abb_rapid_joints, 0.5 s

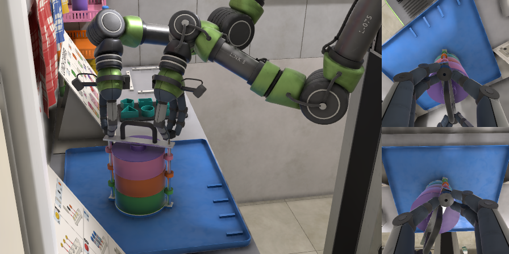R joints -17 32 72 37 -91 106, 635 8 212, 5 -2 -100, 7 -100 3, 17, tips 0 -17 145, 12 18 146, -12 15 146. L joints -29 10 105 -41 -104 -113, 499 69 222, 0 0 -100, 61 79 0, 17, tips 0 18 144, 12 -17 146, -12 -15 146. Torso joints 755. Base. Camera 660 1103 761, -18 -87 -45, -98 19 2
T_ROB_R: MoveAbsJ [-16.7,31.5,71.6,36.8,-90.7,106.2], vmax, fine, tool0;
T_ROB_R: g_MoveTo 16.6;
T_ROB_R: Set_thumb [0.0,-17.4,145.2];
T_ROB_R: Set_index [11.5,17.6,146.1];
T_ROB_R: Set_middle [-11.5,14.9,146.1];
T_ROB_L: MoveAbsJ [-29.3,9.8,105.5,-41.2,-104.0,-112.7], vmax, fine, tool0;
T_ROB_L: g_MoveTo 16.5;
T_ROB_L: Set_thumb [0.0,17.5,144.2];
T_ROB_L: Set_index [11.5,-17.1,146.5];
T_ROB_L: Set_middle [-11.5,-15.1,146.1];
Set_torso [755.5];
Set_base [0.0,0.0,0.0];

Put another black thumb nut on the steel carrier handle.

T_ROB_R: MoveAbsJ [-16.7,31.6,71.5,36.8,-90.7,106.1], vmax, fine, tool0;
T_ROB_R: g_MoveTo 1.6;
T_ROB_R: Set_thumb [0.0,-6.3,140.9];
T_ROB_R: Set_index [11.5,4.0,141.1];
T_ROB_R: Set_middle [-11.5,9.5,144.2];
T_ROB_L: MoveAbsJ [-28.9,10.5,104.4,-40.0,-104.0,-113.1], vmax, fine, tool0;
T_ROB_L: g_MoveTo 1.5;
T_ROB_L: Set_thumb [0.0,7.1,140.1];
T_ROB_L: Set_index [11.5,-6.6,142.7];
T_ROB_L: Set_middle [-11.5,-6.5,143.2];
Set_base [0.1,0.0,0.0];
